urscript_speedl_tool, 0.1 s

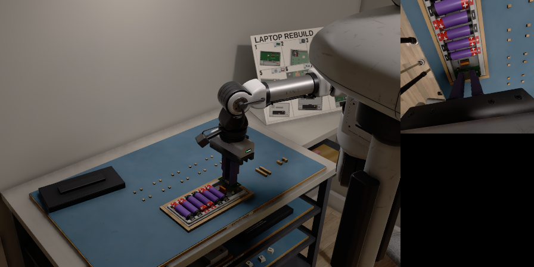R 84 676 963, -1 100 0, -66 -1 75, 15. Camera 732, 1 50 87, 100 -1 0

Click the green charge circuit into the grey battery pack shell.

speedl(in_tool([0.001, -0.002, 0.030, 0.00, 0.00, 0.00]), a=5)
rq_move(237)
